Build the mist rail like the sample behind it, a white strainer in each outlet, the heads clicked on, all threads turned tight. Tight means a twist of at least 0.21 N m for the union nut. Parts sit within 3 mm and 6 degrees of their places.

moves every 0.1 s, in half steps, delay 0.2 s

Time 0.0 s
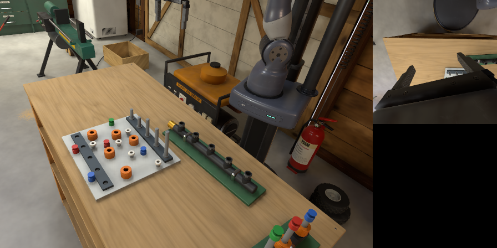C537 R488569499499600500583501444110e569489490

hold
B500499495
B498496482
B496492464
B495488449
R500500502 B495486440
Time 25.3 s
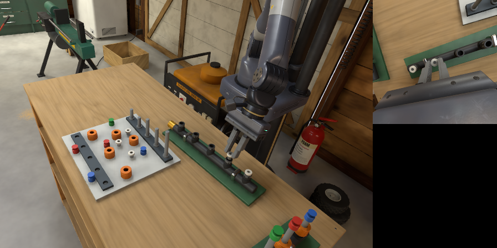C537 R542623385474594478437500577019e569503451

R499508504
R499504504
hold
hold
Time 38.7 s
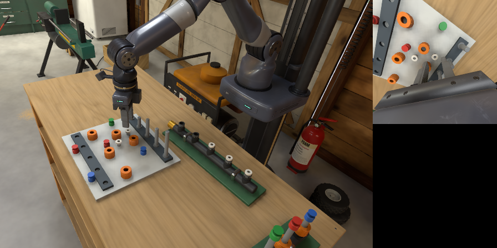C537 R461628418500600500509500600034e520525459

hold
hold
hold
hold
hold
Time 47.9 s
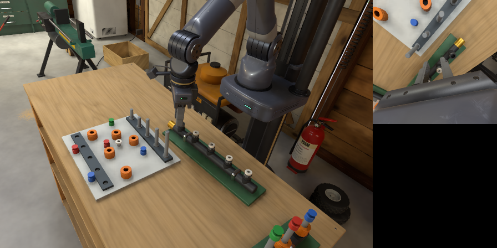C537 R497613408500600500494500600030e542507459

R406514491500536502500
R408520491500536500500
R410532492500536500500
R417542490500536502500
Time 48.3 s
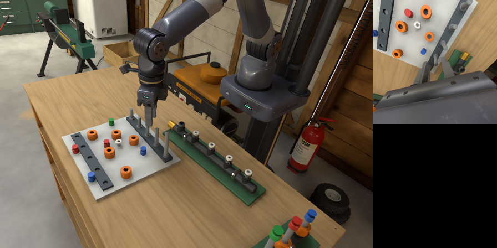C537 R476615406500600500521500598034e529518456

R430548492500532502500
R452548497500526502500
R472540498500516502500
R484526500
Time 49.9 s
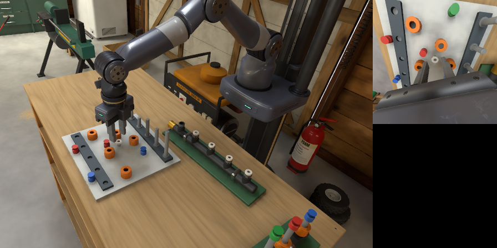C537 R456631403500600500549500587034e517537451

R500514502
R500510502
R500506502
R502504502
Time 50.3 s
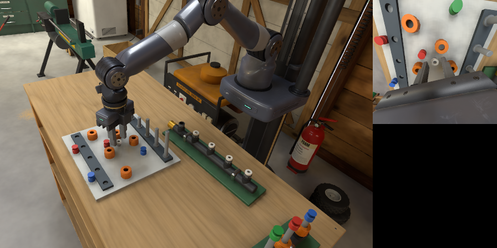C537 R456635403500600500549500587034e516539451

hold
hold
R502498500498500500496
hold
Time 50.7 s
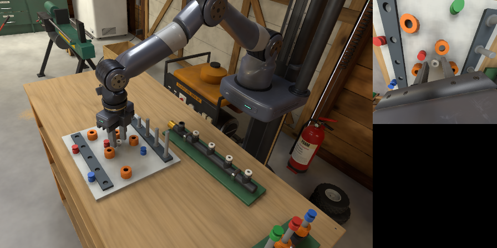C537 R456636403500600500549500587034e516539450

R500498502500500500496
hold
R502498502500500500496
hold
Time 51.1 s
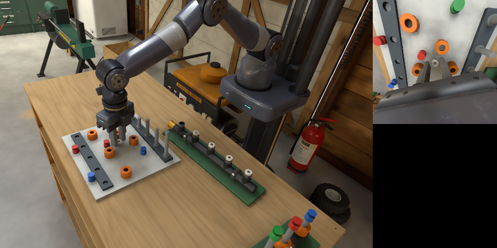C537 R456636403500600500549500587026e516539451

R502498502500500500496
hold
R500500502500500500496
hold
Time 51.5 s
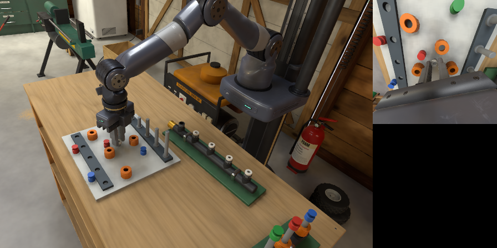C537 R457635403500600500549500587018e516539451

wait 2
R502480502500496500500
R504460503500488500500
R510438503500478500500
R521424509500468500500
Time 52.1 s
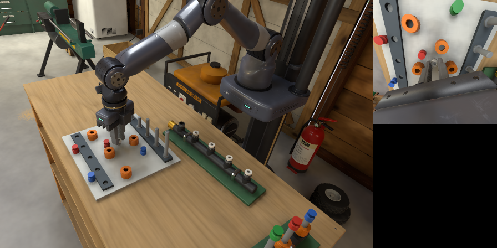C537 R457632403500600500546500589018e517537451

R542422518500460500500
R565428529500454500500
R582448536500452500500
R592470539500452498500
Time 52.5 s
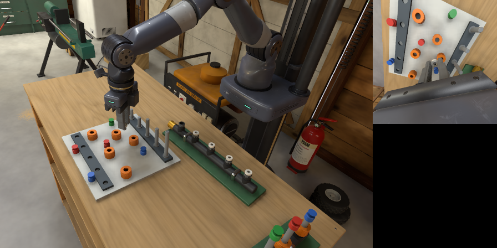C537 R465616407499600500518500598018e525522456

R597490540500454498500
R599504542500454498500
R597518542500454498500
R594526539500454500500
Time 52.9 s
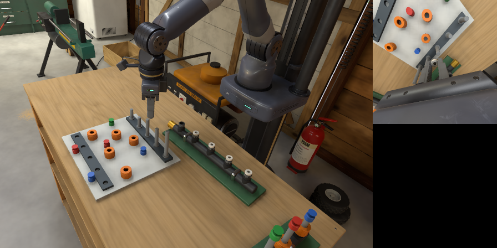C537 R486613415500600500483500598018e538508463

R576528533500464500500
R559526526500474498500
R536518517500486498500
R521510511
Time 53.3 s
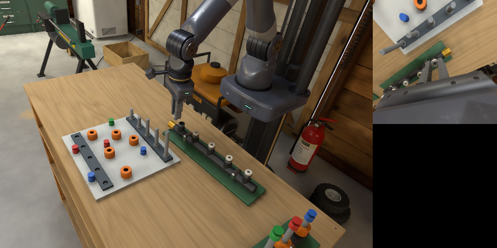C537 R503619422500600500456500590018e545502466

R509504505
hold
hold
hold
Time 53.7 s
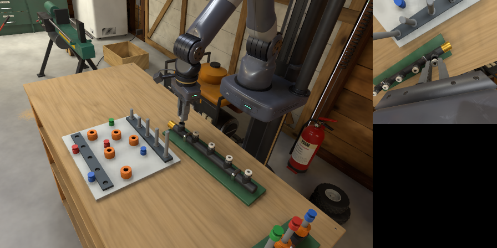C537 R506621423500600500454500589018e546502466

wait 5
R500502502
R500508500
R500514500
R502518502
R502518502
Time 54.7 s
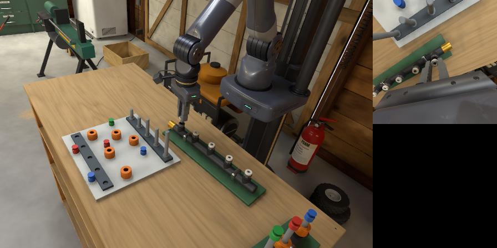C537 R505622423500600500454500589018e545503465

R502514502
R500508502
R500504502
hold
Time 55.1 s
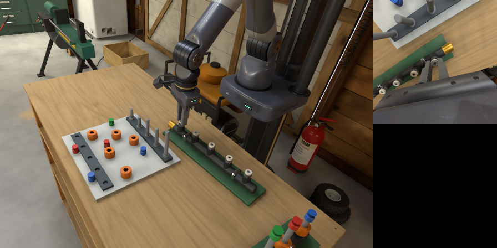C537 R506626423500600500454500589018e544504463

hold
R502500502500500500512
hold
hold
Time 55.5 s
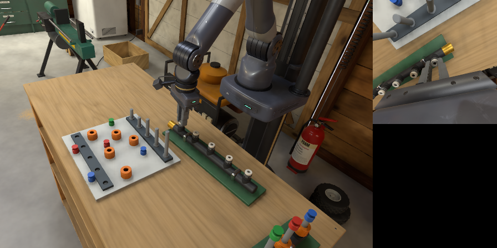C537 R505626423500600500454500589018e544504463

hold
R500496502
R498482500
R497466495498498500496
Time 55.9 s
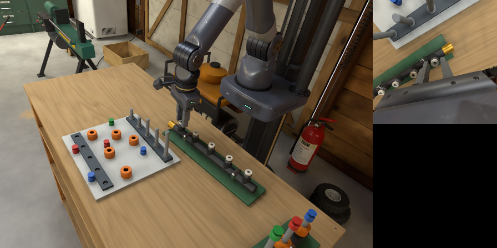C537 R506626423500600500454500589030e544504463

R493450481498496500500
R487442464500494500500
R479442445500494500500
R475448430500494500500
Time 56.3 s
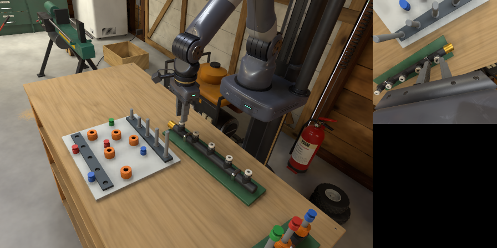C537 R504616419500600500452500588026e547502465

R472458421500494500500
R471470419500494500500
R473490430500494500500
R479506447
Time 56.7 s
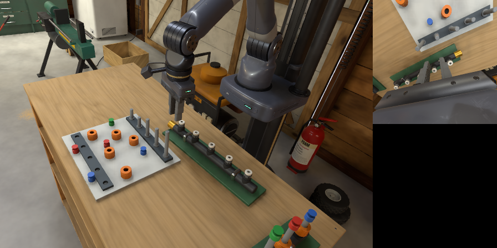C537 R498607402500600500448500585026e544506459

R488514470
R496512487
R500506498
R500502502
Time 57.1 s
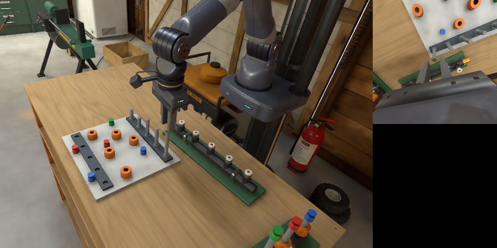C537 R495609394500600500447500585026e541512453

hold
hold
R502498502
hold
R502498502500498500500
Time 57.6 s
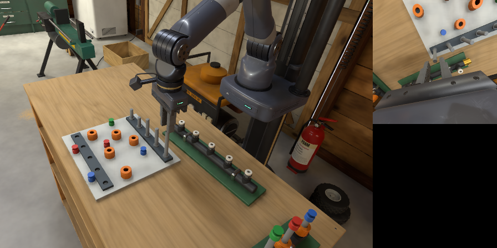C537 R495610394500600500447500585026e541512452

hold
hold
R502510502
R503522505
R503528505
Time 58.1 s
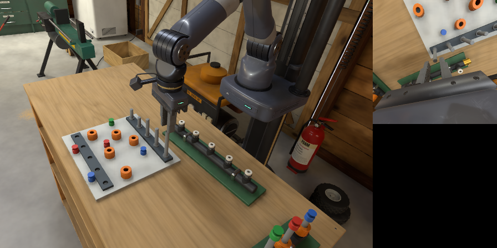C537 R495610394500600500446500584026e541512452

R502530502
R500528502
R500522502
R500512502
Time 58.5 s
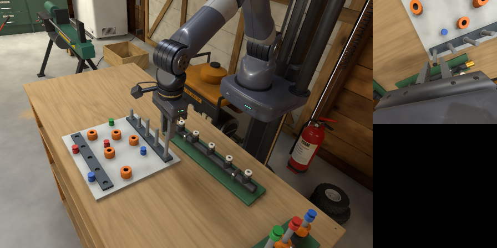C537 R495617394500600500446500584026e540515450

R502506502
hold
hold
R500498502500500502494
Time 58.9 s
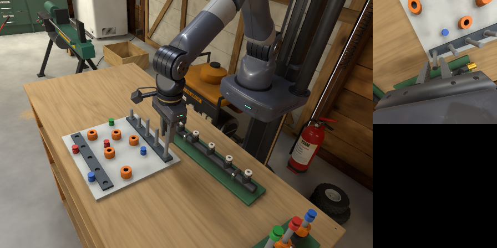C537 R495619394500600500446500584026e539515450

hold
R502498502498500500494
R502498502498500500494
R500498502500500500494
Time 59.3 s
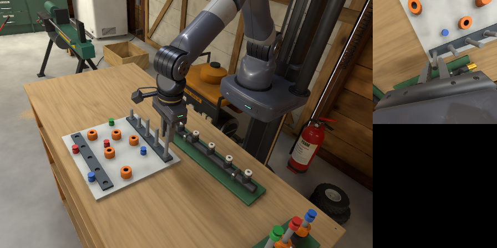C537 R495619394500600500446500584017e539515450

R500498502500500500495
hold
R501498504500500500496
hold
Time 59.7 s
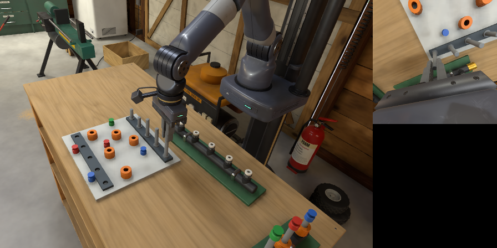C537 R495619394500600500446500584011e539515450

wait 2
R500480502
R504460503
R520442505500502500500
R540432505
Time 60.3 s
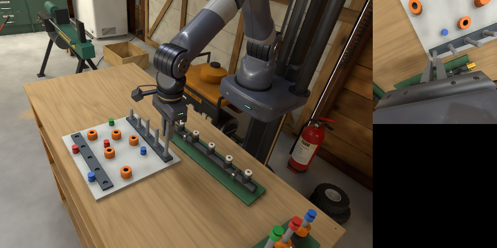C537 R495615394500600500446500584011e540513451

R564434507500502500500
R585444510
R599462512500502500500
R601480512
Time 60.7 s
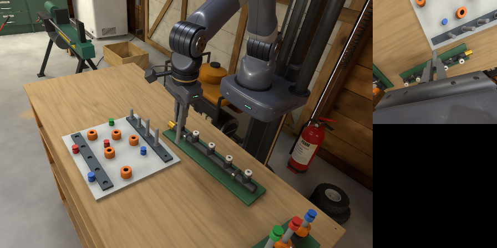C537 R508602395500600500447500585011e551504457

R587502512500502498500
R563516509500502498500
R538520505
R518514504
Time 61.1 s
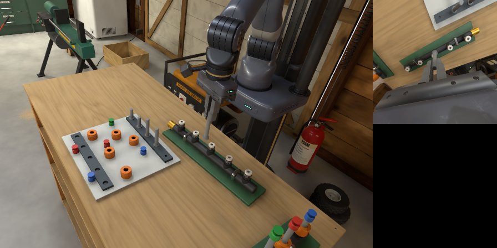C537 R527601397500600500449500586011e560499461

R506508503
hold
hold
hold
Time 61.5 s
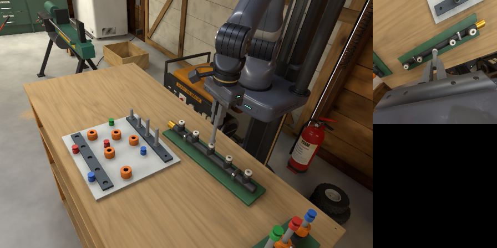C537 R529604397500600500449500586011e560499461

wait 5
R501500504
R501504506
R501508504
R502512502
R502510502
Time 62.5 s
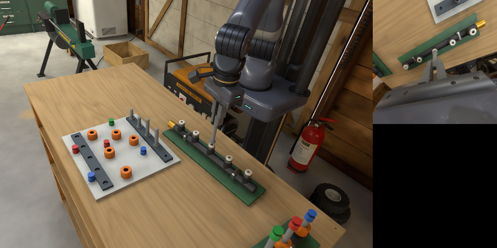C537 R529604398500600500449500586011e560499461

R499506504
hold
hold
hold
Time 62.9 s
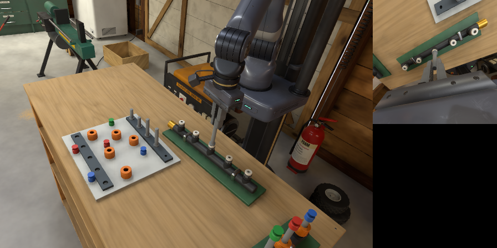C537 R529606398500600500449500586011e560500460

R500498502500500500515
hold
hold
hold
R500490500
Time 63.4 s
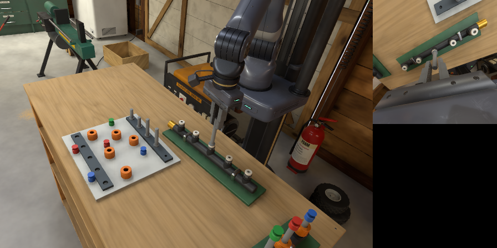C537 R529606398500600500449500586026e560500460

R500472500
R489456505500502502500
R467446508497504504500
R438462510495504507520
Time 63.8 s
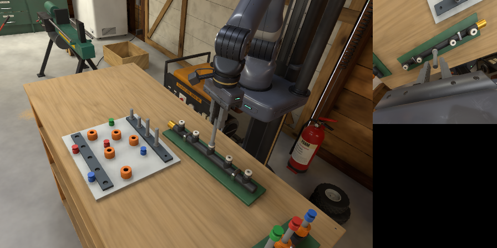C537 R529603397500600500449500586026e561498462

R411494514495504509500
R395520516495504509500
R393532515495506509500
R395534516494506511500
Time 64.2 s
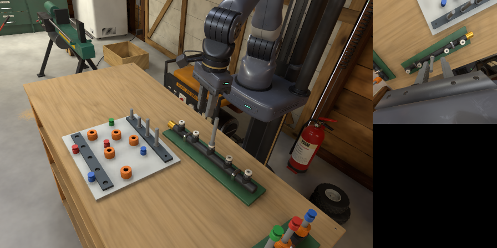C537 R514598400494600497452500587040e555499464

R395538518494506511500
R395540516494506511500
R397542516494506511500
R397544516494506511500
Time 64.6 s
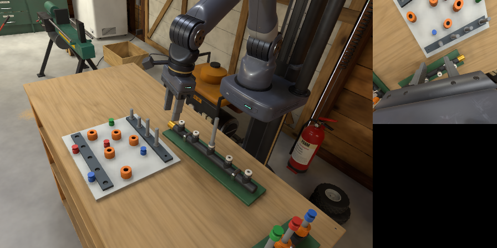C537 R491606403487599493456500590046e544505461

R397544516494506511500
R397542516494506511500
R397542516496506512500
R399542514496504512500
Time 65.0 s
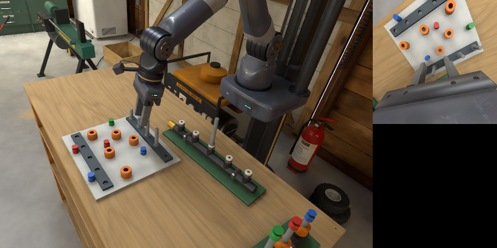C537 R468615406479597490460500591046e531514459

R399542514494504511500
R405538515494506511500
R424530512497506508500
R446520509497502506500
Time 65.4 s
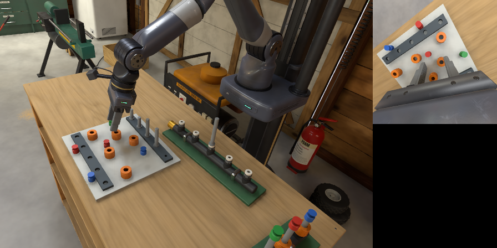C537 R445625409471595488463500593046e519526458

R467510506
R486502502500500502500
R496500501
hold
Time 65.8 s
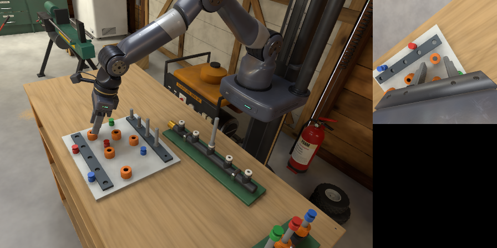C537 R435629411468594488465500594046e515532459

hold
hold
hold
R502498500
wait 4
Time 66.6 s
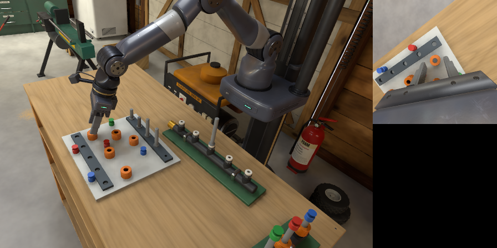C537 R435629411468594488465500594046e515532458

R502498502
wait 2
R500508500
R500518500
R500524500
R500524500
R502524502
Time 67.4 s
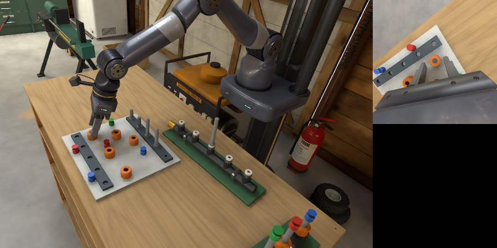C537 R434632410468594488465500594046e514534458

R502518502
R500510502
R500506502
hold
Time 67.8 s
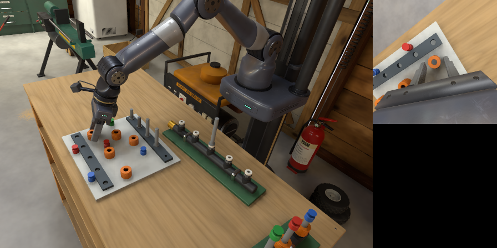C537 R434637410468594488465500594046e513536457

hold
R502498500500500500460
R502498500500500500460
R502498502500500500460
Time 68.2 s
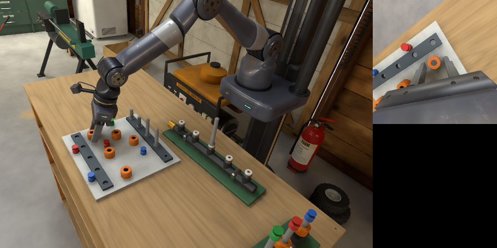C537 R434637410468594488465500594042e512537457

R502498502500500500467
hold
hold
hold
hold
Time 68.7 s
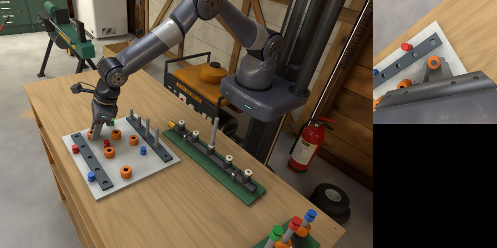C537 R434637410468594488465500594029e513537457

R504482501
R510462499500496500500
R529448498500492500500
R547442496500490500500
R568438493500488500500
R580440489500486500500
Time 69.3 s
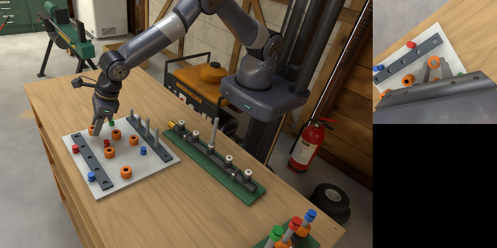C537 R439629410468594487461500592029e518528459

R588444490500486500500
R590448490500486498500
R590450490500484498500
R592452491500484500500
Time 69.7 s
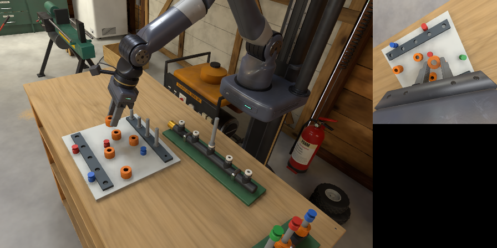C537 R456617407469594484452500588029e531513461

R592456491500486500500
R594456489500486498500
R594460489500486498500
R594460491500484500500
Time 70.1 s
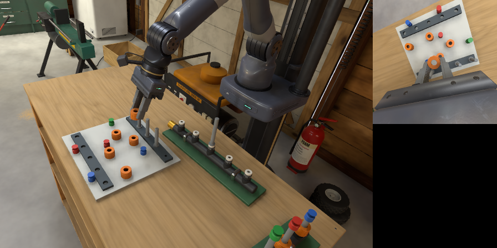C537 R476607405471594480442499582029e544503465

R594462491500484500500
R596464491500486498500
R596470489500486498500
R598472489498486498500
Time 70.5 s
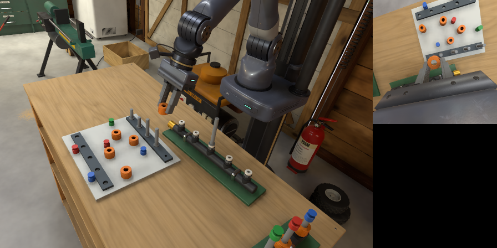C537 R497598402474594477433499575029e557496471

R598476489498486500500
R596482489500486500500
R580496491500488498500
R561508494500492498500
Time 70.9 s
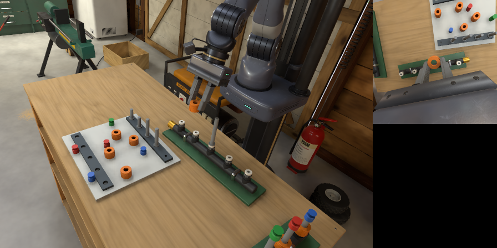C537 R519593400476594474426500567029e568491477

R535514497
R514514500500498500500
R502510502
hold
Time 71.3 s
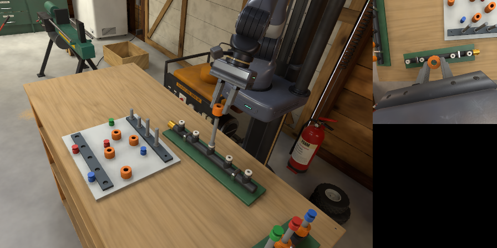C537 R530595398478594474423500563029e570491477

hold
R500498502
hold
hold
hold
R498500502
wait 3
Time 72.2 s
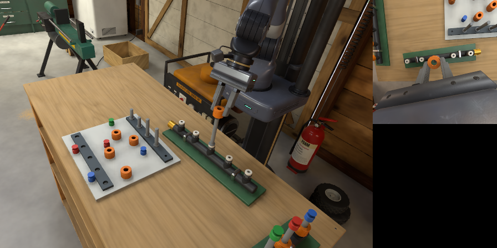C537 R530596398478594474422500563029e570491476

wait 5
R500506502
R499516504
R499526504
R500532502
R500528502
